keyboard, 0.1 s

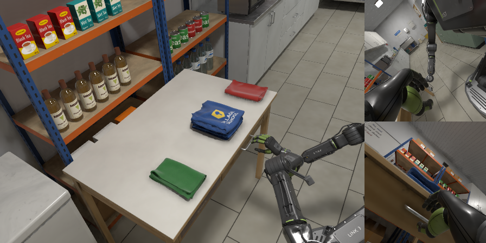R 292 1130 1101, -74 41 53, -34 -91 23, 36, tips 15 21 124, 21 72 126, 4 73 126, -12 73 122, -28 75 109. L 347 912 723, 13 98 17, -63 21 -75, 31, tips 15 -24 124, 21 -70 125, 4 -69 126, -12 -70 122, -28 -72 109. Base. Camera 1872, -6 64 77, 100 10 0

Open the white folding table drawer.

R> a5 f2 w4 x1
